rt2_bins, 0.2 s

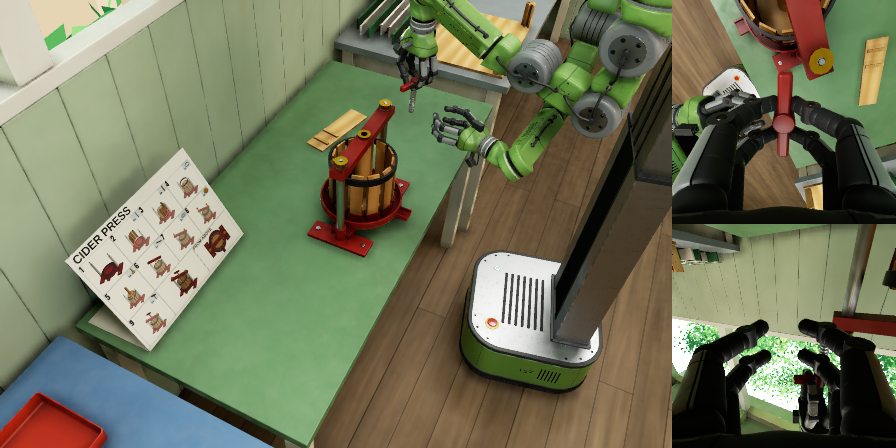R 436 6 246, 82 -57 -1, 57 82 0, 30, tips 18 -23 147, 18 23 146, -18 23 147, -18 -23 147. L 521 26 363, 1 2 -100, 82 -58 0, 7, tips 18 12 146, 18 -11 146, -18 -11 145, -18 12 145. Base. Camera 386 1352 1228, 17 -66 -73, -97 -26 0

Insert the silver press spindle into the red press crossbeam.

0 128 128 128 128 128 128 194 128 128 128 128 128 128 128 128 128 128 128 128 149 159 146 127 128 150 255 128 128 128 128 128 128 128 128 128 128 128 128 128 128 128
